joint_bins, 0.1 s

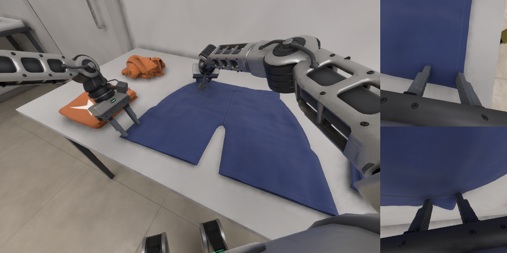R joints 90 12 -122 36 -91 42 -134, 738 -215 819, 61 -12 -79, 19 98 0, 46. L joints 103 27 -125 75 -43 68 -100, 480 121 821, -26 -33 -91, -78 62 0, 51. Torso joints 317. Base. Head -12 48. Camera 117 -16 1188, 65 -14 -74, -21 -98 0

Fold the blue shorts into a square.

128 128 128 128 128 128 128 107 127 128 128 128 128 128 128 116 128 128 128 128 128 128
